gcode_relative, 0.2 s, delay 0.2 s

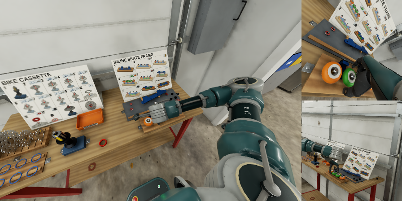R 425 -204 45, -5 -17 -98, 96 -29 0, 47, tips 15 4 125, 14 89 125, 6 44 73, -10 40 63, -21 39 57. Base. Head -23 48. Camera 126 -35 577, 62 -26 -74, -39 -92 0

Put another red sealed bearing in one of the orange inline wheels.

G91 G1 X0.0 Y0.1 Z14.5 A0.0 B0.0 C0.0 S46.9
M100 (ring) 0.1 0.8 1.5
M100 (little) -0.5 0.1 1.4
